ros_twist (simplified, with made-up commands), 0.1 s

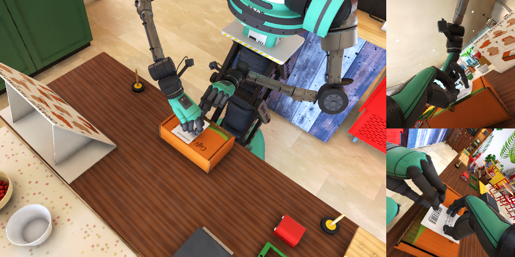R 475 39 974, -1 2 -100, 4 100 2, 28, tips 15 25 124, 23 69 126, 6 68 125, -10 40 66, -22 39 60. L 406 41 993, 82 6 -57, -57 -3 -82, 13, tips 15 -33 124, 23 -61 125, 6 -61 125, -10 -40 66, -22 -39 60. Base. Camera 962 379 1750, -50 -34 -80, -63 78 6

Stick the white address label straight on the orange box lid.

right_twist: {linear: {x: 0.000, y: 0.000, z: 0.000}, angular: {x: 0.00, y: 0.00, z: 0.00}}
right_gripper: {position: 0.029}
right_thumb: {thumb_x: 0.000, thumb_y: 0.000, thumb_z: 0.000}
right_index: {index_x: 0.000, index_y: 0.000, index_z: 0.000}
right_middle: {middle_x: 0.000, middle_y: 0.000, middle_z: 0.000}
right_ring: {ring_x: 0.000, ring_y: 0.000, ring_z: 0.000}
right_little: {little_x: 0.000, little_y: 0.000, little_z: 0.000}
left_twist: {linear: {x: -0.023, y: 0.058, z: 0.037}, angular: {x: 0.00, y: -0.01, z: -0.04}}
left_gripper: {position: 0.017}
left_thumb: {thumb_x: -0.001, thumb_y: 0.025, thumb_z: 0.000}
left_index: {index_x: 0.000, index_y: -0.024, index_z: 0.000}
left_middle: {middle_x: 0.000, middle_y: -0.025, middle_z: 0.000}
left_ring: {ring_x: 0.000, ring_y: 0.000, ring_z: 0.000}
left_little: {little_x: 0.000, little_y: 0.000, little_z: 0.000}
cmd_vel: {linear: {x: 0.000, y: 0.000}, angular: {z: 0.00}}
